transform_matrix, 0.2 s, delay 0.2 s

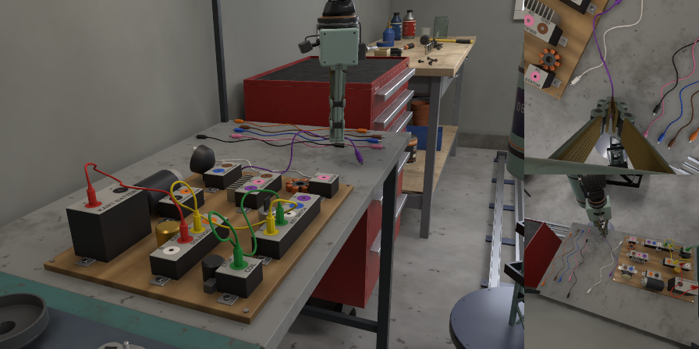R 626 -37 84, 0 0 -100, -28 -96 0, 2. Base. Camera 1008 1030 397, -17 -92 -34, -98 20 -5
matrix: 0.961 -0.275 0.003 0.626 -0.275 -0.961 -0.001 -0.037 0.004 0.000 -1.000 0.084; gripper: 0.002
base: 0.000 0.000 0.000

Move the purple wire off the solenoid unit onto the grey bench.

matrix: 0.961 -0.275 0.003 0.649 -0.275 -0.961 -0.001 -0.044 0.003 0.000 -1.000 0.054; gripper: 0.000
